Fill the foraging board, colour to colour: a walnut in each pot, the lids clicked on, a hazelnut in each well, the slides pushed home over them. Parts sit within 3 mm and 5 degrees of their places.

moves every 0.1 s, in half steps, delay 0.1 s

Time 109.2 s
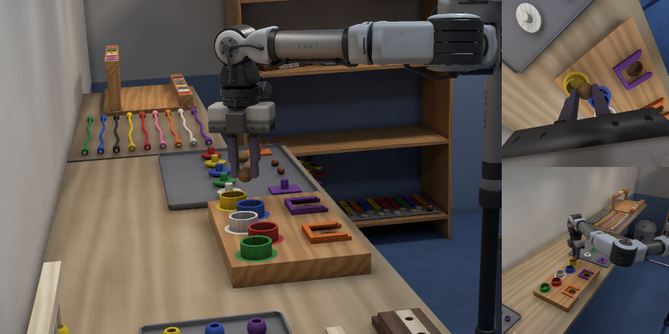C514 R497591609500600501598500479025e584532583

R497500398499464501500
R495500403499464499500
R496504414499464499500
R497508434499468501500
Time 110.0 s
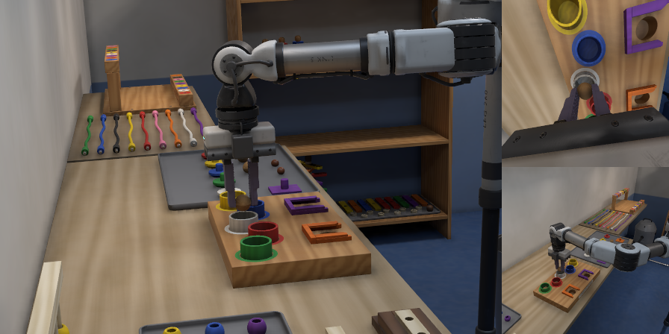C514 R496596583500600500599500515025e586535582

R500516500
R500506500
hold
hold
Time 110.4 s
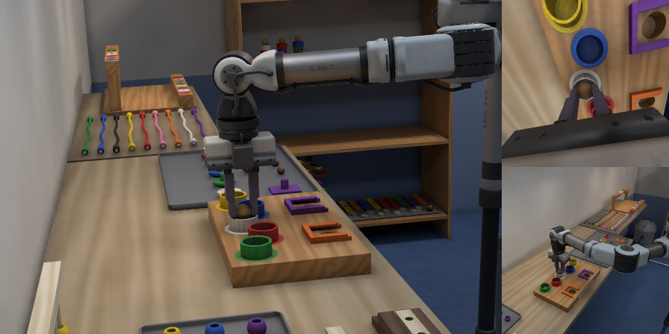C514 R496598583500600500599500515025e586536582

hold
R500500500500500500515
hold
hold
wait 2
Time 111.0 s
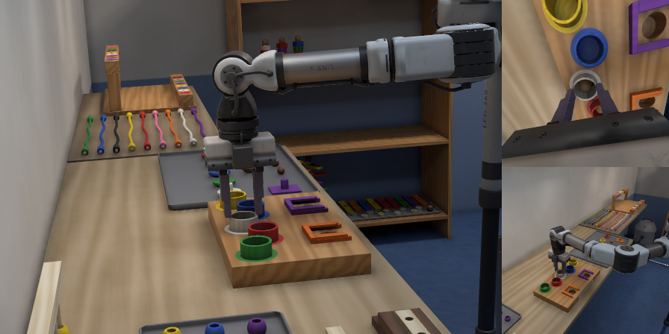C514 R496598583500600500599500515040e586536582

hold
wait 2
R501476511500510500500
R499456528500520500500
R501460562500524500500
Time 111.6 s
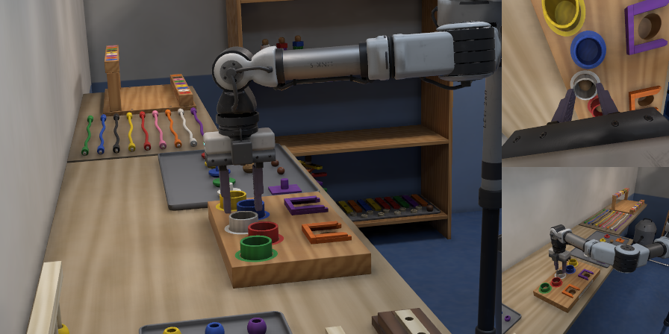C514 R496594586500600500600500508040e586533582

R502480595500524500500e492494503
R503492612500526500500
R503498615501526499500
R503498615501526499500
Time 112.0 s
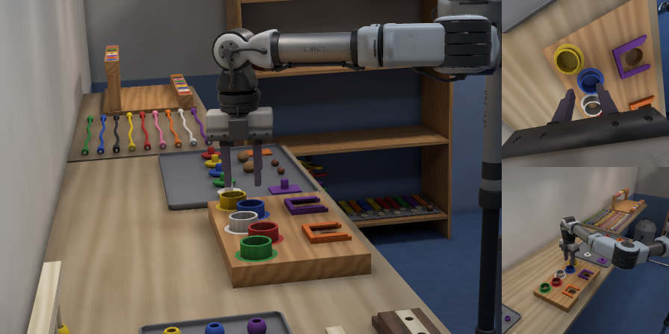C514 R496591608500600500599500489040e584532583

R501500616500526500500
R501502616500526500500
R503504615501526499500
R501506613503526500500
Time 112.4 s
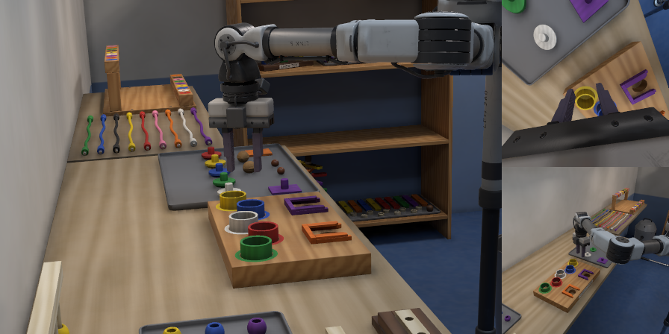C514 R497591632500600500596500471040e575531587

R501510613501526501500
R503512615500526500500
R503512615500526500500
R501510613500526500500
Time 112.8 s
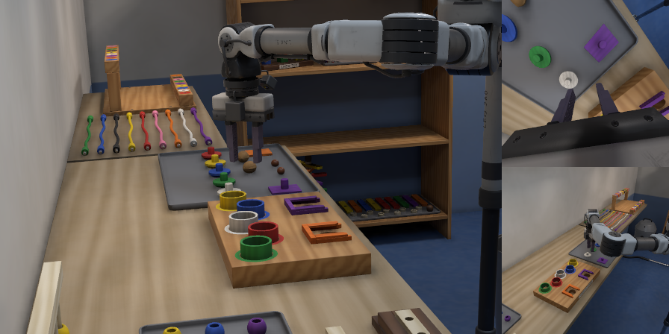C514 R497593656500600500588500453040e563531593

R501510613501526499500
R501512613501526499500
R501512613501526501500
R503514612501526501500
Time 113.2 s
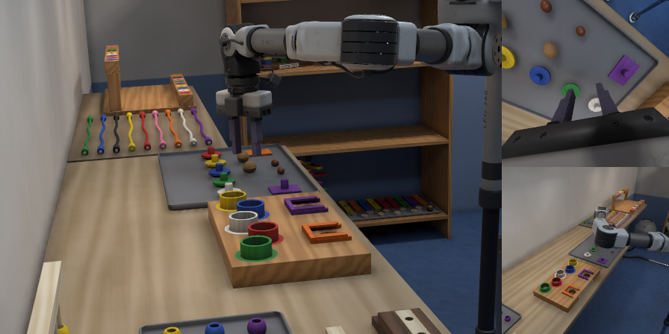C514 R498596680500600500577500437040e548532605

R502516603500524500500
R501524578500522500500
R500528551501518501500
R500520524501510501500
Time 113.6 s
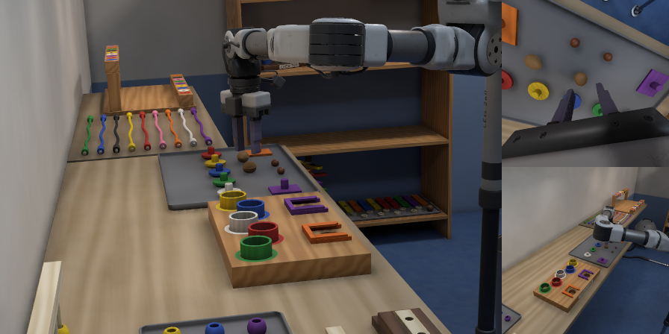C514 R498600698500600500566500425040e538535616

R501508508500504500500
hold
hold
R501518499
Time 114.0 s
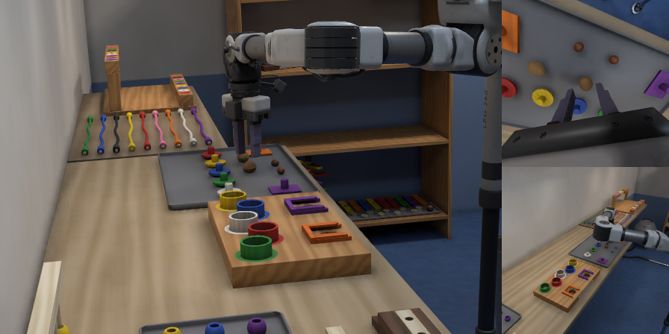C514 R498601699500600500565500424040e537535617

R503536500500502500500
R503538500
R500528500
R500514500
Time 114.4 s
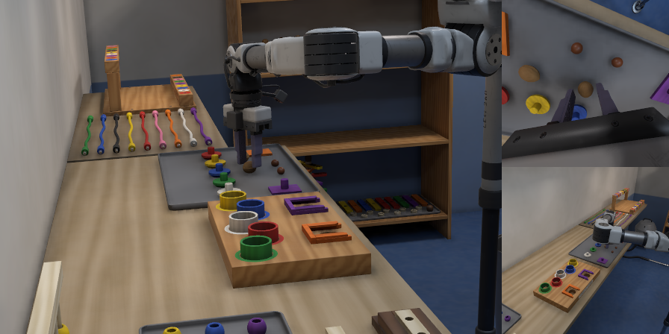C514 R499608699500600500564500423040e537539617

hold
hold
hold
R500500500500500500479
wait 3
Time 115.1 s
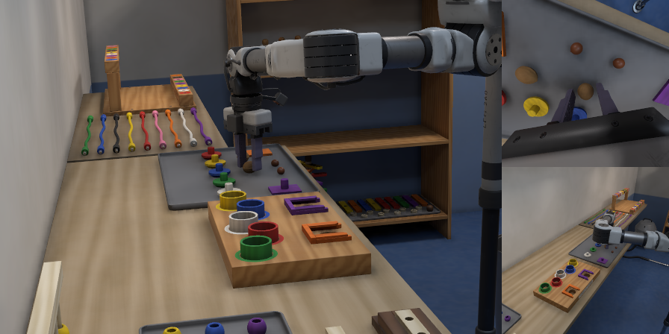C514 R499609699500600500564500423039e537539617

hold
hold
R500486497500498500500
R500460497500492500493
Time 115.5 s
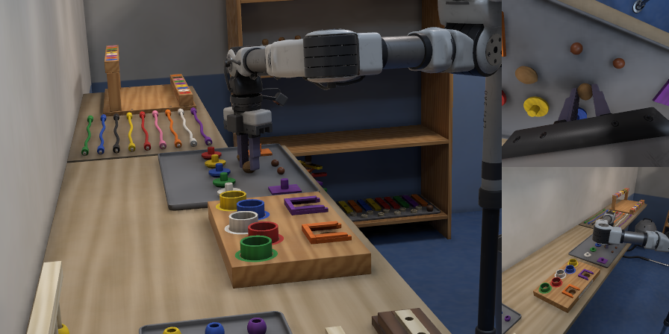C514 R499609699500600500564500423025e537538617

R500444476501484501504e518482476
R500444439501476499500e537478455
R500456406501470499500e557482433
R500472391500470500500e565482432
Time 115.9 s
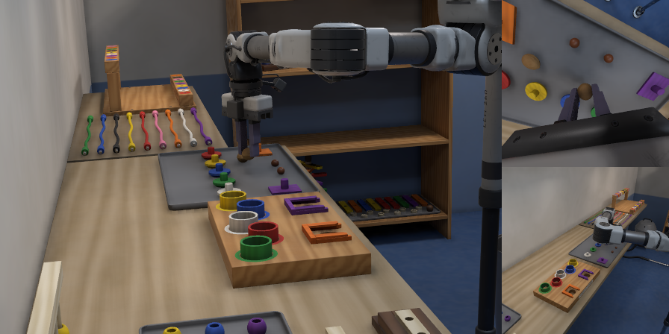C514 R499598690500600500574500433025e544534609

R502482387500470500500e570488433
R502486387499470499500e569492441
R500484388499470499500
R500484388500470500500
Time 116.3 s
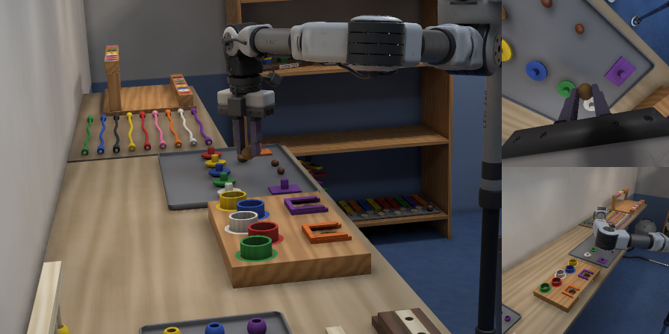C514 R499594666500600501587500451025e559532596

R502482387500470500500
R502484387499470499500
R500486388499468499500
R500486388500468500500
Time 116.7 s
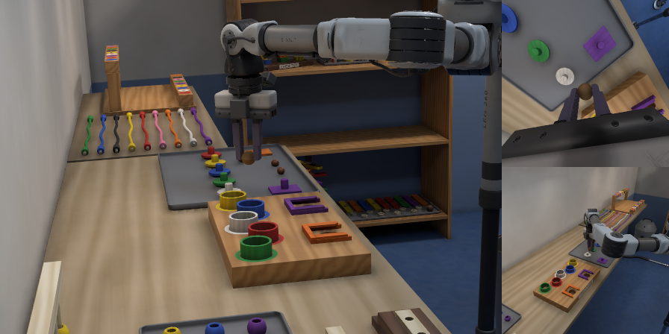C514 R499590642500600501596500471025e573530588

R500488385499470501500
R500492385499470501500
R500498388500470500500
R499504392500470500500
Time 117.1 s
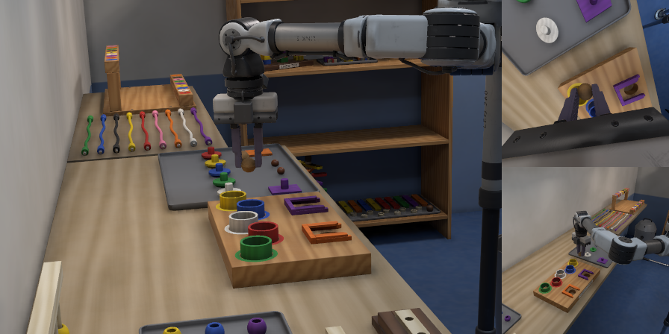C514 R499588618500600501600500494025e584530583

R500512409499472499500
R502522435499476499500
R501532463499482501500
R500536484499492501500
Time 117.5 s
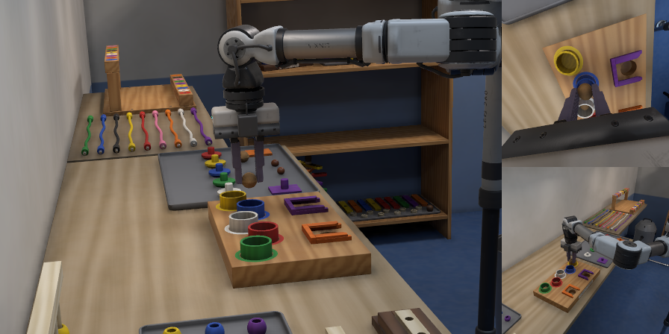C514 R499591601500600501599499513025e588532582

R500534497
R500526500
R499516501
hold
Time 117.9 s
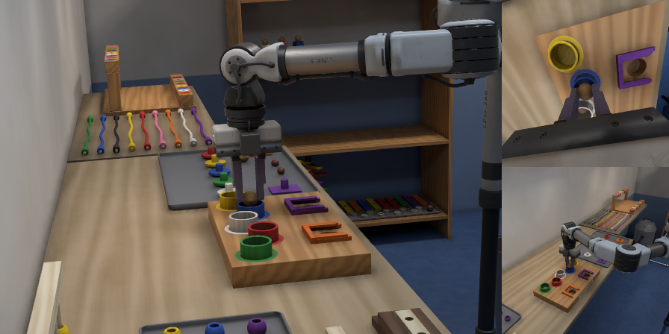C514 R499598600500600500599500515025e588535582

hold
hold
R500500500500500500515
hold
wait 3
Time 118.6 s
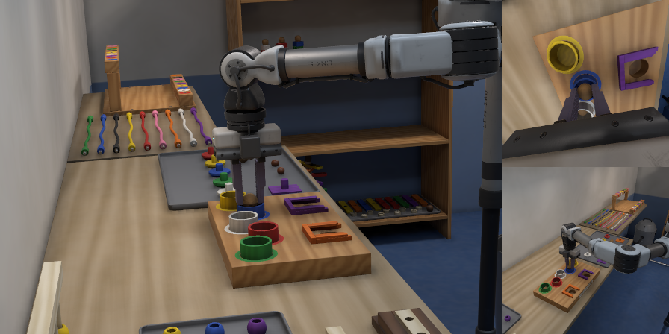C514 R499598600500600500599500515035e587535582

hold
hold
hold
R501478511500504500500
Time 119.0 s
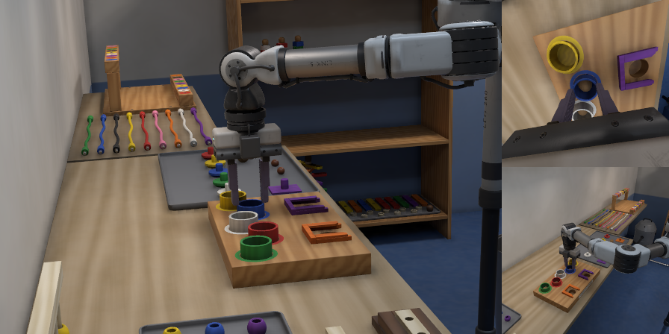C514 R499598600500600500599500515040e587535582

R500458527500508500500
R498460560500510500500
R496476590500510500500
R495492608500510500500
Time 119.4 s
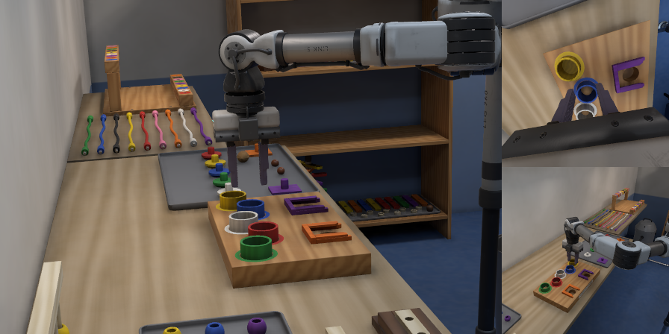C514 R498591612500600500600500509040e585531583

R495498611500510500500
R495502611500510500500
R495504611500510500500
R497506612501510499500e442506526
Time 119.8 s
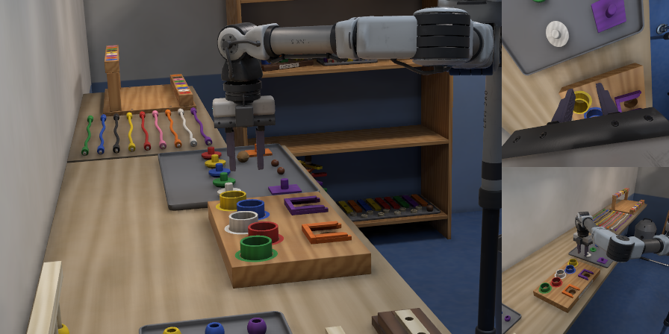C514 R498591635500600500600500501040e574529587

R497506612501510499500
R495506611501510501500
R495508611501510501500
R495508611500510500500
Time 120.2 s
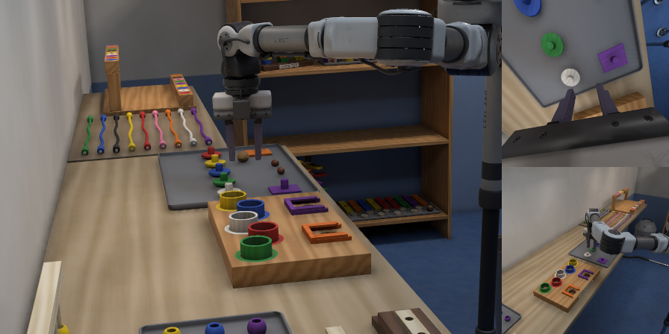C514 R497593659500600500600500494040e561530595

R495508611500510500500
R495508611500510500500
R497508609501510501500
R497508609501510501500
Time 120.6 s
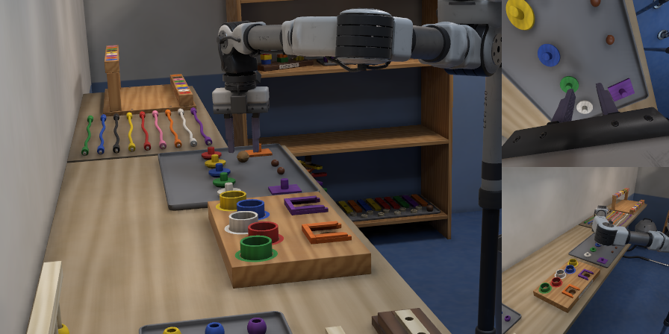C514 R496594683500600500599500486040e546530607

R495506611500510500500
R495506611500510500500
R495508611501510501500
R497512606501510501500
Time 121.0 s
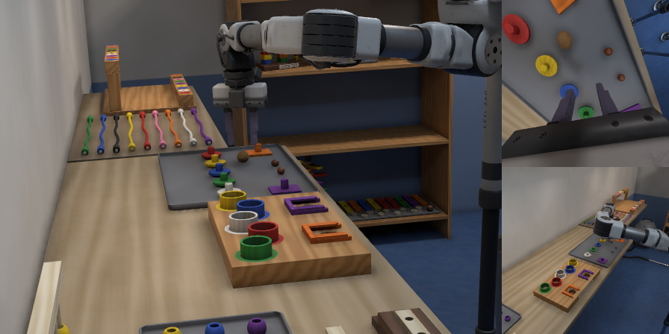C514 R495596706500600500598500479040e534531624

R498514599500510500500
R498522575500508500500
R499526550501508501500
R499518523
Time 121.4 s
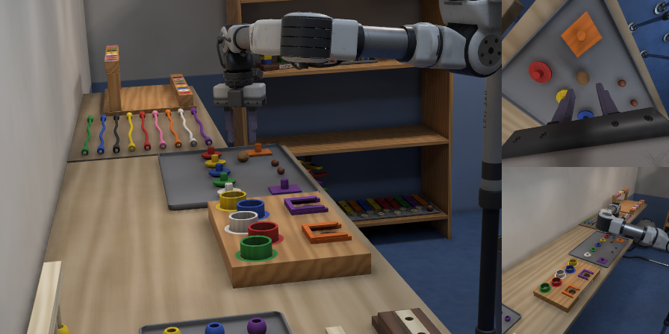C514 R495600723500600500596500473040e527533638

R499506507
hold
R500500500
R500500500500498500500
R500504500500490500500
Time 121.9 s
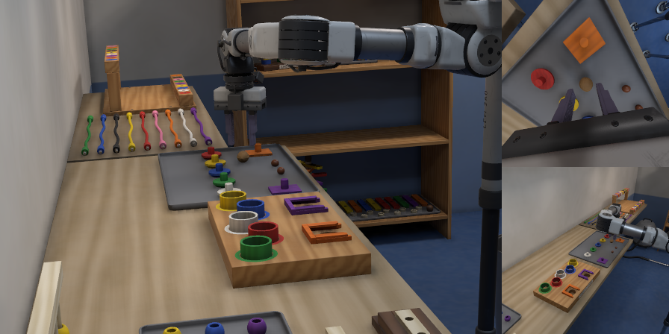C514 R495601724500600500596500473040e527534639

R501506499500480500500
R501508499500478500500
R501512499500482500500
R501522499500490500500
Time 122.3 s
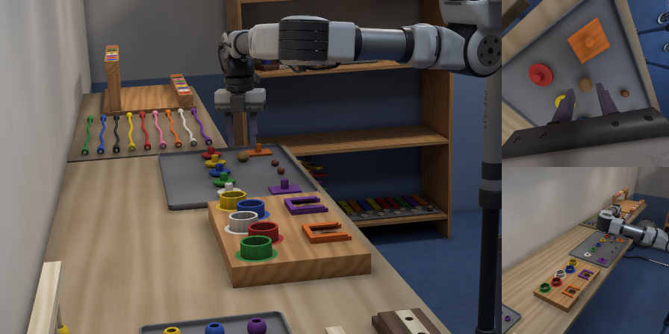C514 R495603723500600500599500486040e527534639

R500530500
R500528500
R500518500
R500510500
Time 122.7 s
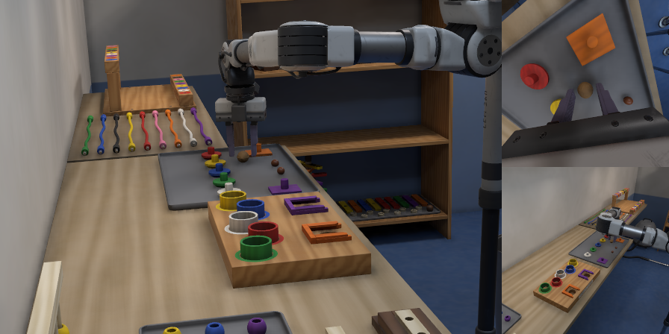C514 R495608723500600500599500488040e526537639

hold
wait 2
R500498500500500500480
hold
R500500500
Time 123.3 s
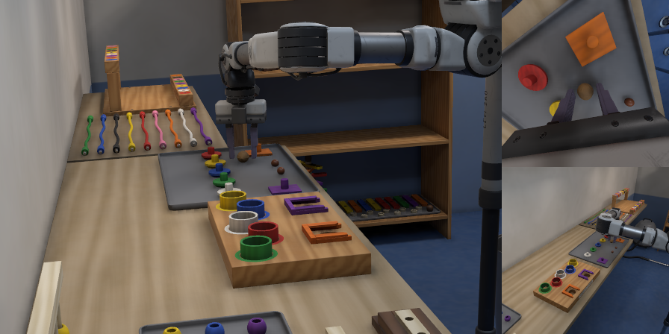C514 R495609723500600500599500488040e526537639

hold
hold
hold
hold
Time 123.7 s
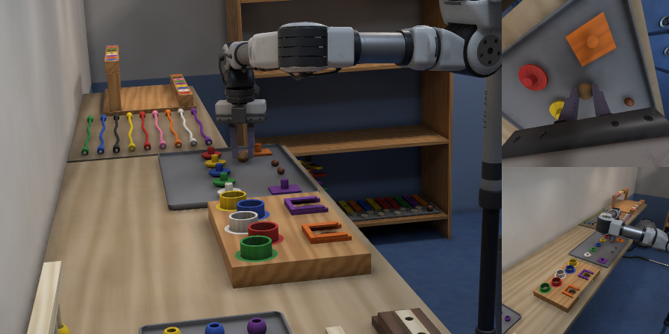C514 R495609723500600500599500488025e526537639

hold
R500486497500498500494
R500462497
R500446476500496500500
R498446439500494500500
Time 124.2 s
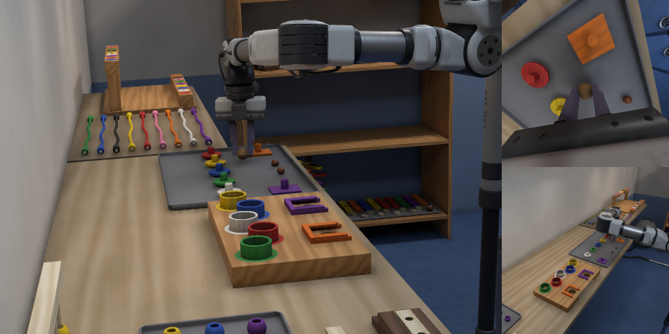C514 R495604723500600500599500489025e527534637

R496458408501492499500e535486424
R496474393500492497500
R497486388499494499500
R496490390500494500500
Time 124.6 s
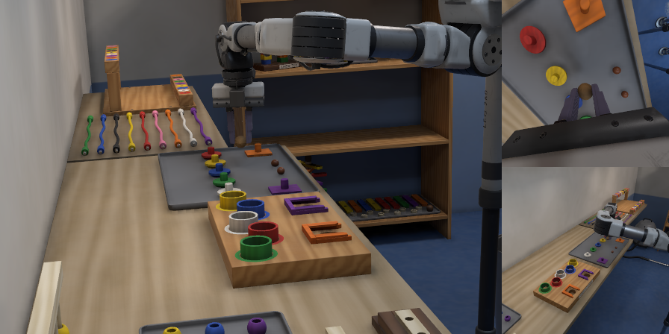C514 R494596703500600500600500494025e536531620

R496488390500492500500
R497488388499492499500
R497488388499492499500
R496488390500492500500
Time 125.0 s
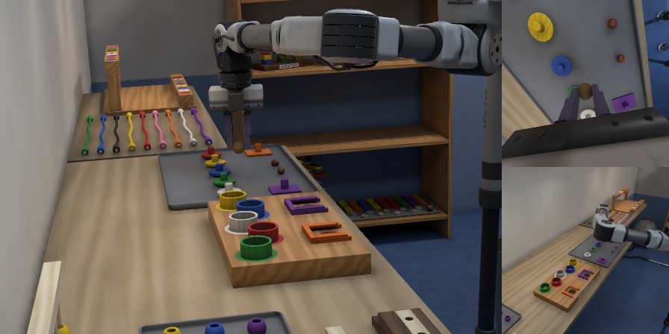C514 R494593680500600500600500499025e549530605

R496488390500494500500
R496488390499494499500
R496488390499492499500
R496488390500492500500
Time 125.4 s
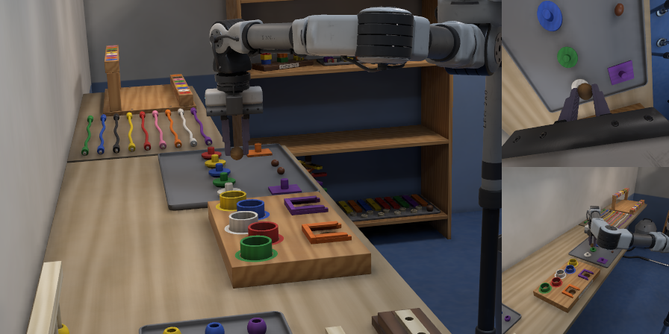C514 R493591656500600500600500505025e562529594

R497488388500492500500
R497488388500492500500
R495492391499494499500
R495498394499494499500
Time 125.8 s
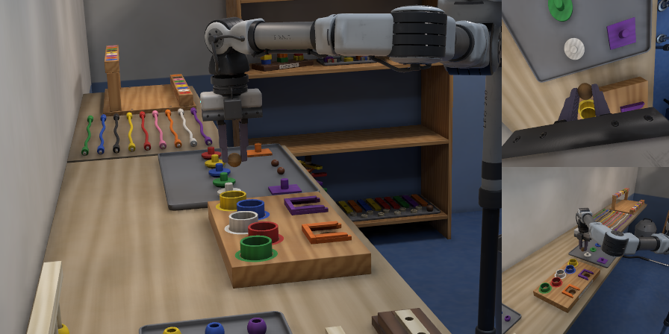C514 R492588632500600501599500511025e572529588

R497508412499494501500
R499522438499494501500
R499532465
R499538486500498500500
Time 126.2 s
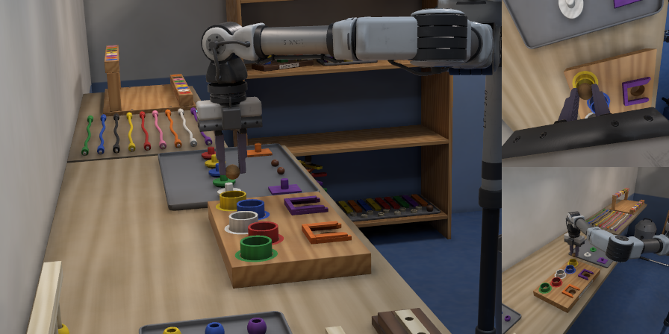C514 R491591616500600500599500515025e577531586

R500534497500498500500
R500526500
R499516501
hold
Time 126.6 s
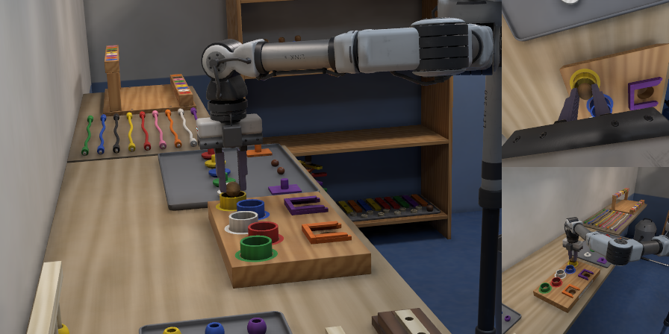C514 R491598615500600500599500516025e577534585

hold
hold
R501500501500500500515
hold
hold
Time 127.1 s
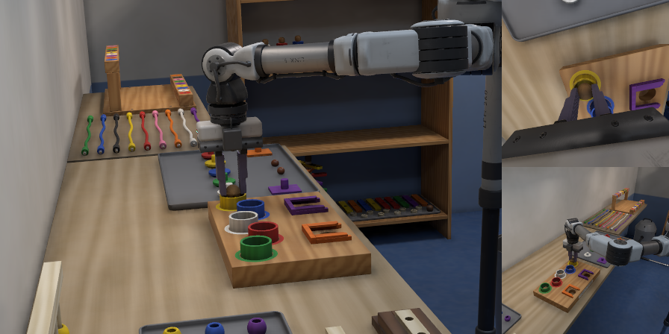C514 R491598615500600500599500515032e577534585

hold
hold
hold
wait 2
R498480511500500500493
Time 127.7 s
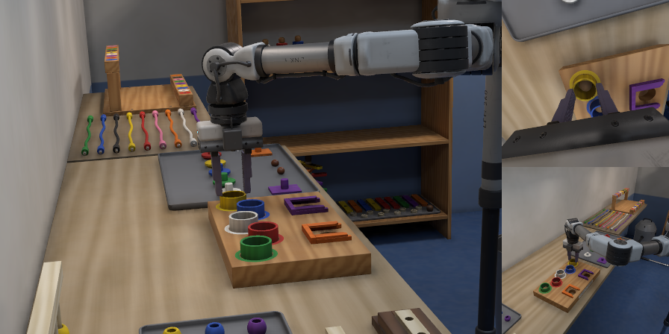C514 R491598615500600500599500515040e577534585

R496464529
R494468558e475488513
R491486586e462494519
R489500600e452502524
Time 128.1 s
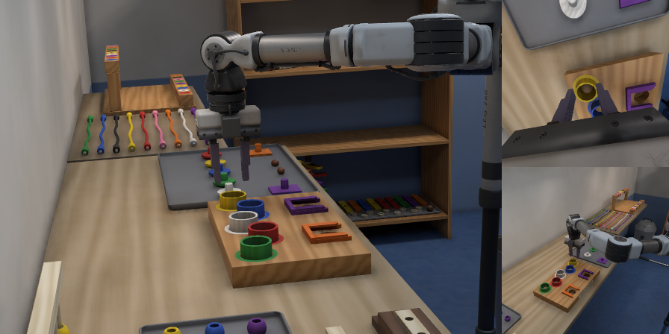C514 R490593624500600500599500515033e572531588

R491508604e449502527
R491512604
R489514603
R489516603
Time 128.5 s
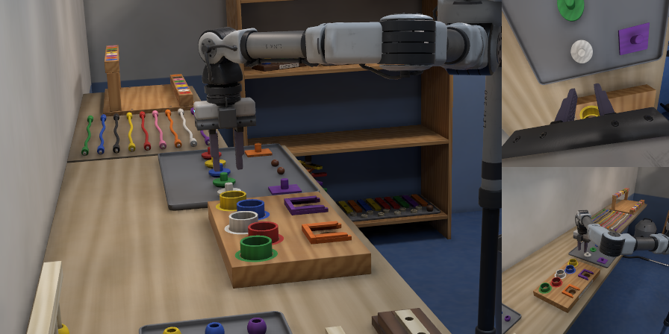C514 R488594646500600500599500516033e561532595

R491516601
R490516598
R490516590
R493520571
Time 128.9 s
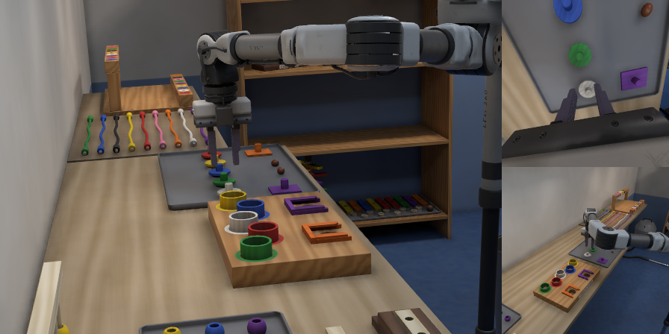C514 R486598667501600500599499515033e549533604

R496520550
R496514526
hold
R500500500
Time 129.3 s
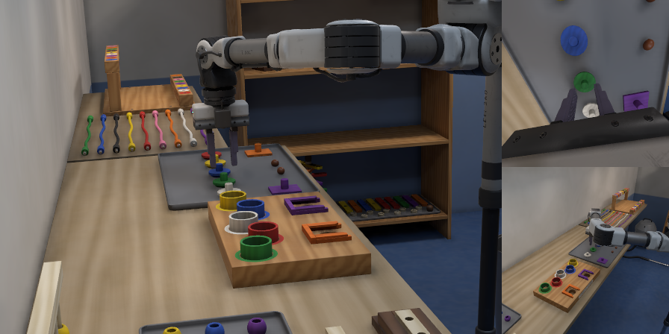C514 R485601676501600500599499516033e545534608

hold
hold
hold
R500520500
R500538500499500501500
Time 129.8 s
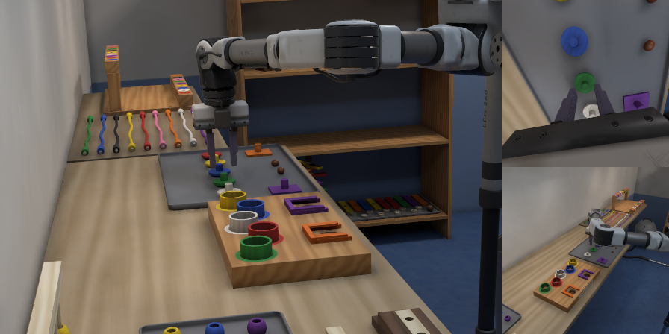C514 R485602676501600500599499516033e545535608

R499538499
R500524500
R500512500
R500504500
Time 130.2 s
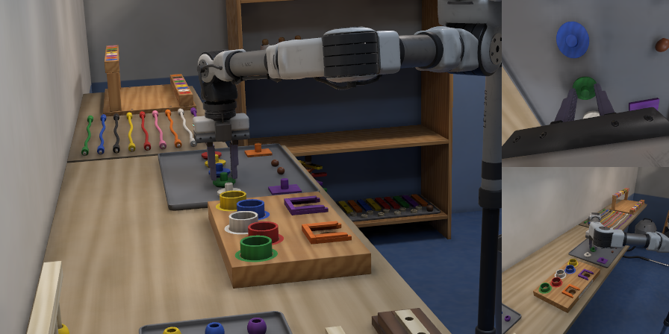C514 R485608676500600500599500516033e544538608

hold
hold
R500500500500500500475
hold
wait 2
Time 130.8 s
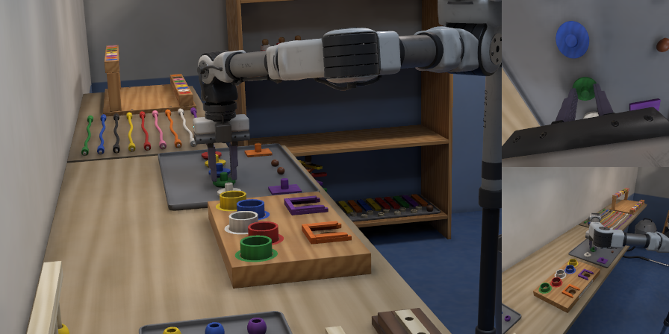C514 R485608676500600500599500516017e544538608

hold
hold
R501486499
R501460496
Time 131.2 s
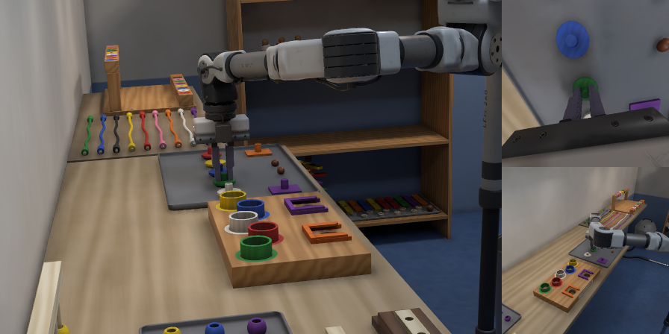C514 R485607676500600500599500516015e544537608

R504442474
R508440440
R511450409
R513464394501500499500
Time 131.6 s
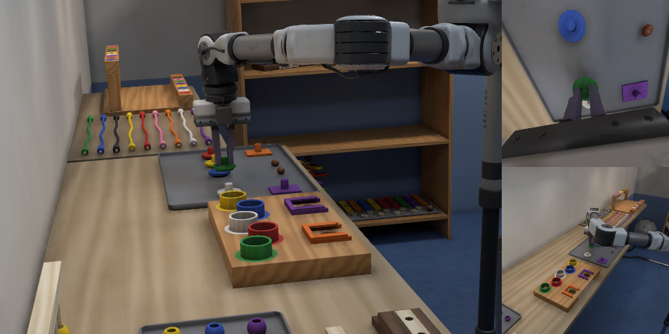C514 R487596664500600500599500515015e552531602

R513476389
R514482387
R514482387
R514484387e562502464
